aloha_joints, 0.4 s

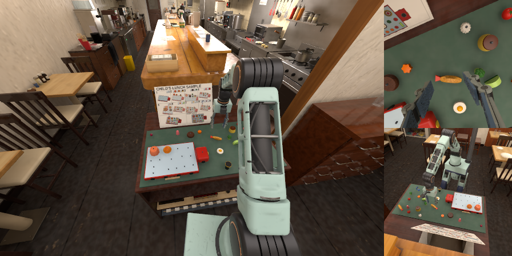R joints -4 46 -3 78 2 57 -6, 617 21 122, -1 0 -100, 11 -99 0, 66. Torso joints 368. Base. Camera 1 142 707, 70 6 -71, 8 -100 0
[-0.069, 0.799, -0.052, 1.370, 0.043, 0.986, -0.101, 0.48, 0.368, 0.000, 0.000, 0.000]

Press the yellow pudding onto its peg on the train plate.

[0.081, 0.952, -0.035, 1.113, 0.024, 1.084, -0.306, 0.48, 0.368, 0.000, 0.000, 0.000]
